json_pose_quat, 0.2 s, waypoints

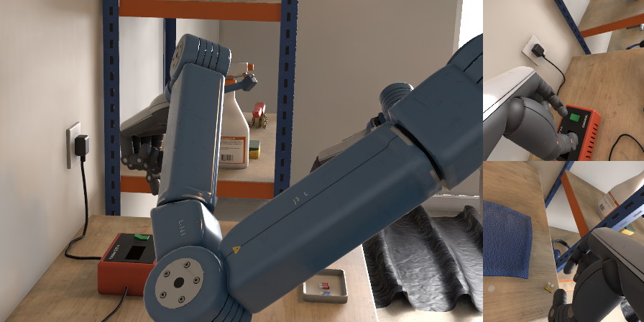R 675 -135 51, 0 0 -100, 98 20 0, 18, tips 24 39 155, 24 95 157, 9 62 106, -14 57 94, -30 56 84. L 679 337 176, 0 0 -100, -100 0 0, 21, tips 21 -37 177, 22 -96 178, 9 -62 106, -14 -57 94, -31 -56 84. Camera -475 1171 589, 73 -64 -24, -66 -75 3
{"right": {"position": [0.675, -0.135, 0.051], "rotation": [0.001, 0.633, 0.774, 0.001], "gripper": 0.018, "thumb": [0.024, 0.039, 0.155], "index": [0.024, 0.095, 0.157], "middle": [0.009, 0.062, 0.106], "ring": [-0.014, 0.057, 0.094], "little": [-0.030, 0.056, 0.084]}, "left": {"position": [0.679, 0.337, 0.176], "rotation": [0.001, 0.708, -0.707, -0.001], "gripper": 0.021, "thumb": [0.021, -0.037, 0.177], "index": [0.022, -0.096, 0.178], "middle": [0.009, -0.062, 0.106], "ring": [-0.014, -0.057, 0.094], "little": [-0.031, -0.056, 0.084]}}

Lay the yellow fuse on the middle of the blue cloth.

{"right": {"position": [0.675, -0.133, 0.023], "rotation": [0.001, 0.628, 0.778, 0.001], "gripper": 0.019, "thumb": [0.024, 0.038, 0.154], "ring": [-0.014, 0.057, 0.093], "little": [-0.030, 0.056, 0.085]}, "left": {"index": [0.021, -0.096, 0.178], "little": [-0.030, -0.056, 0.084]}}
